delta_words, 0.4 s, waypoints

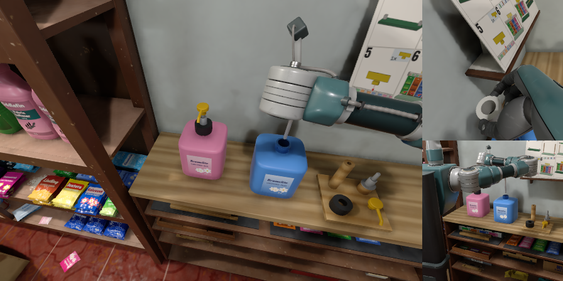R 224 272 441, 2 57 82, 100 1 -2, 23, tips 15 20 124, 15 72 125, 6 45 62, -10 43 56, -22 41 51. Base. Camera 650, 0 71 71, 100 0 0

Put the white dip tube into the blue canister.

R down 116 near 3 tipnear 1 close 15t502521495i503479494m500500500r500500500l501500500 B500500500
